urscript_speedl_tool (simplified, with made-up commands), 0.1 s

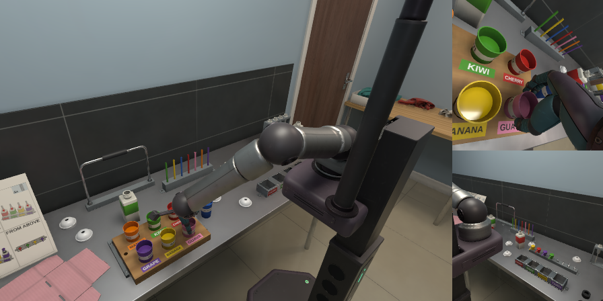R -103 750 697, 17 98 5, -26 0 97, 50, tips 16 12 124, 24 77 126, 6 77 126, -10 42 57, -22 41 52. Base. Camera 828, 3 52 86, 100 -5 0

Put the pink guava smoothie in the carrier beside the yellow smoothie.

speedl(in_tool([-0.030, 0.013, -0.092, 0.00, 0.00, 0.00]), a=5)
rq_move(62)
set_thumb([-0.001, -0.032, 0.000])
set_index([0.000, 0.050, 0.000])
set_middle([0.000, 0.042, 0.000])
set_ring([0.000, -0.006, 0.021])
set_little([-0.008, 0.003, 0.019])
set_base([0.000, 0.000, 0.00])
